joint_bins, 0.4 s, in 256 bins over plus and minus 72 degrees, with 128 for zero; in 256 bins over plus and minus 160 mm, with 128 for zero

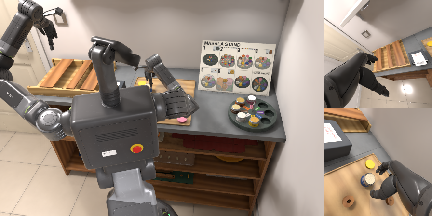R joints 43 23 -27 90 24 -84 22, 584 -203 86, -1 0 -100, 100 6 -1, 59, tips 15 10 125, 24 84 125, 7 84 125, -10 41 66, -22 39 59. L joints 112 45 -65 90 79 -102 41, 495 244 465, 0 0 -100, -100 2 0, 96, tips 15 12 123, 21 -106 124, 4 -106 125, -13 -107 122, -28 -104 102. Torso joints 342. Base. Camera -759 -54 1053, 74 -12 -66, -20 -98 -5

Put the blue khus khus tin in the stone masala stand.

129 126 127 125 127 130 128 157 128 128 128 128 128 128 128 128 128 128 128 128 128 128 128 128 128 128 128 128 128 128 255 128 128 128 128 128 128 128 128 128 128 128 128 128 128 128 128 128 128 128
